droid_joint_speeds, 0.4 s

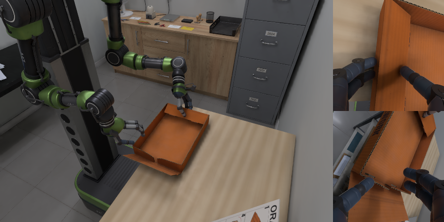R joints 1 -27 131 3 -102 -42, 361 -154 908, 50 47 -73, 54 49 68, 47, tips 0 -32 145, 12 32 146, -12 32 146. L joints 9 -14 106 58 -81 70, 458 149 847, 41 -23 -88, 0 -97 25, 38, tips 0 27 145, 12 -27 147, -12 -28 146. Torso joints 682. Base. Camera 790 -667 1595, -37 67 -64, 89 45 -4

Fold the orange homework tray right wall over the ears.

[0.39, 0.26, -0.32, -0.23, -0.10, -0.46, 0.60, 0.000, 0.000, 0.000, 0.000, 0.000, 0.000, 0.000, 0.000, 0.000, 0.00, 0.00, 0.00, 0.00, 0.00, 0.00, 0.82, 0.000, 0.003, 0.001, 0.000, 0.000, 0.000, 0.000, 0.003, 0.002, 0.000, 0.000, 0.000, 0.000]
